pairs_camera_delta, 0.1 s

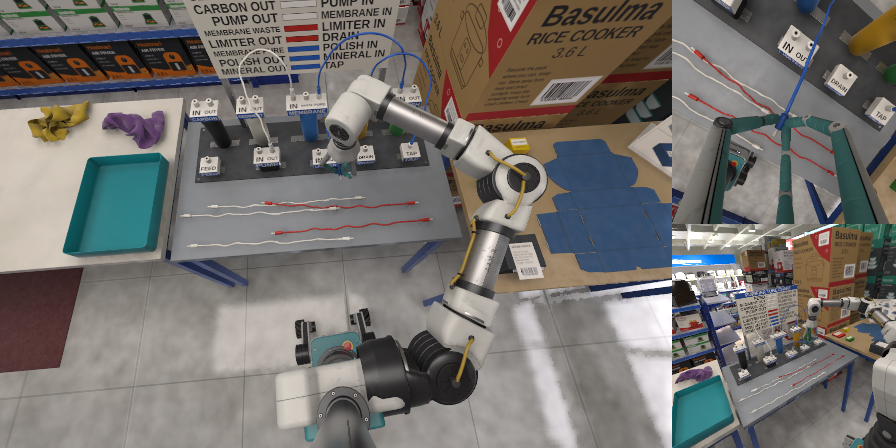R 16 -167 880, -3 19 98, 99 -13 5, 6, tips 0 -13 199, 3 6 196, -5 7 197. Base. Camera 1735, 0 -36 -93

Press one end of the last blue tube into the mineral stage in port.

position x=+12 y=-38 z=-45 rotation rx=+2.9 ry=-0.2 rz=-0.5 grip=-2 thumb thumb_x=+0 thumb_y=+18 thumb_z=-7 index index_x=-12 index_y=-11 index_z=-7 middle middle_x=+12 middle_y=-13 middle_z=-7 | base forward=+0 left=+0 turn_left=+0.0
